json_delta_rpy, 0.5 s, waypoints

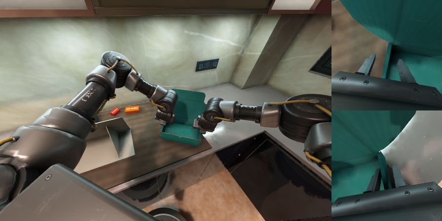R 624 -7 57, 49 6 -87, 12 -99 -1, 30. L 594 221 72, 51 20 -84, 12 -98 -16, 58. Base. Head 22 42. Camera 130 30 613, 69 28 -67, 37 -93 0

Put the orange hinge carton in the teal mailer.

{"right": {"position": {"x": -37.4, "y": -50.4, "z": 90.9}, "rotation": {"roll": 7.4, "pitch": 12.7, "yaw": 2.8}}, "left": {"position": {"x": -5.2, "y": 78.0, "z": 56.1}, "rotation": {"roll": -8.8, "pitch": 9.5, "yaw": -16.2}}, "base": {"forward": 0.1, "left": 0.0, "turn_left": 0.0}}
